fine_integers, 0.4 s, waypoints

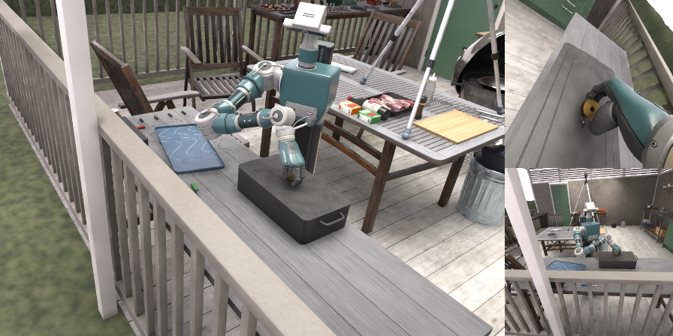R 452 126 117, -3 0 -100, 68 73 -2, 25, tips 15 26 124, 23 66 125, 5 65 124, -10 43 56, -22 42 51. Base. Camera 1689 469 888, -80 -32 -50, -42 90 8
45196,12591,11681,-11463,-28959,182,2489,1545,2552,12402,2315,6607,12457,532,6474,12433,-1027,4319,5608,-2191,4176,5113,0,0,0

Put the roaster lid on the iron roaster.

45419,12453,11563,-11465,-28947,312,1034,1864,5624,11213,2130,5090,12014,531,5276,11913,-1041,4348,5594,-2119,4085,5174,-4,-3,0
